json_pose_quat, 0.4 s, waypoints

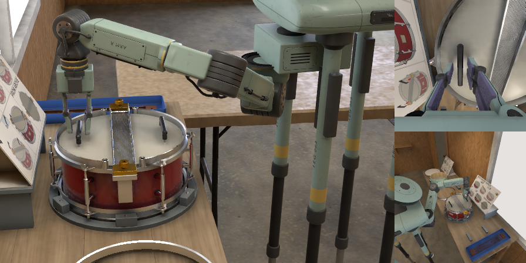R 735 88 1014, 1 0 -100, -99 12 -1, 30. Base. Camera 826 1581 1658, -23 -88 -41, -97 25 1
{"arm": {"position": [0.735, 0.088, 1.014], "rotation": [0.002, -0.664, 0.747, -0.001], "gripper": 0.030}, "base": [0.000, 0.000, 0.000]}

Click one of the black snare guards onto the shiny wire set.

{"arm": {"position": [0.734, 0.088, 1.013], "gripper": 0.006}}
